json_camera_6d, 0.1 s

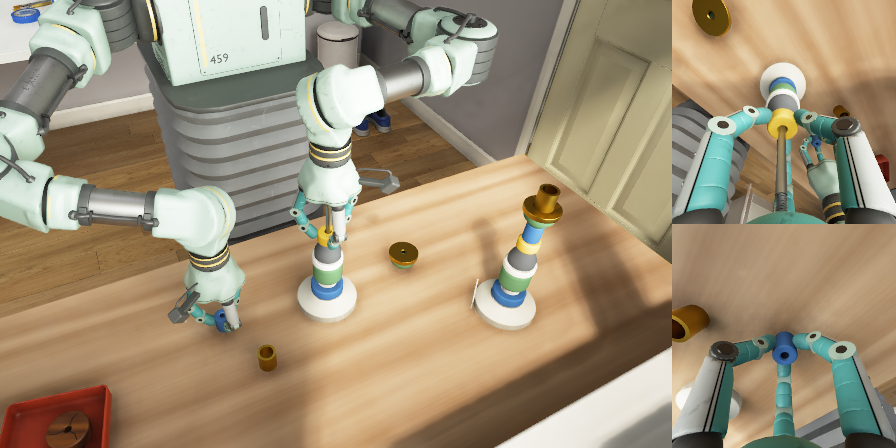R -194 162 849, -2 73 68, -59 -56 58, 22, tips 0 -18 146, 17 10 146, -16 10 146. L -12 15 801, -2 74 67, 33 64 -69, 30, tips 0 21 147, 21 -12 146, -21 -12 146. Camera 724, 2 -74 -68
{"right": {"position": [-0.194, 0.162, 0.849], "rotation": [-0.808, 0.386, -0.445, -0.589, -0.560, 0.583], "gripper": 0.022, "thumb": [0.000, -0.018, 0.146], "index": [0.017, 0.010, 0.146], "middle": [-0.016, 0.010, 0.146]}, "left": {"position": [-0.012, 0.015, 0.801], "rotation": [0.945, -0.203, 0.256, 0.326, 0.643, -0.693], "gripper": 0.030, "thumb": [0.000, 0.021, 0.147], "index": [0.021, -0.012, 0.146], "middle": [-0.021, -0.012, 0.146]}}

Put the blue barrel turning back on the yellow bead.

{"right": {"position": [-0.194, 0.156, 0.843], "rotation": [-0.808, 0.386, -0.445, -0.588, -0.560, 0.583], "gripper": 0.008, "thumb": [0.000, -0.012, 0.143], "index": [0.009, 0.005, 0.142], "middle": [-0.007, 0.004, 0.142]}, "left": {"position": [-0.012, 0.015, 0.801], "rotation": [0.945, -0.203, 0.256, 0.326, 0.643, -0.693], "gripper": 0.015, "thumb": [0.000, 0.015, 0.145], "index": [0.013, -0.007, 0.143], "middle": [-0.014, -0.007, 0.144]}}
